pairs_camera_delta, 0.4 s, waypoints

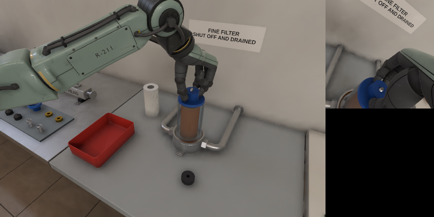R 84 -47 575, 2 80 59, 78 -39 50, 32, tips 19 30 148, 31 81 150, 8 81 150, -13 51 68. Camera 504, -2 -81 -59

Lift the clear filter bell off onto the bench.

position x=-1 y=-60 z=-44 grip=-15 thumb thumb_x=+3 thumb_y=+30 thumb_z=-10 index index_x=-2 index_y=-15 index_z=-4 middle middle_x=-1 middle_y=-15 middle_z=-5 ring ring_x=+0 ring_y=-1 ring_z=+0
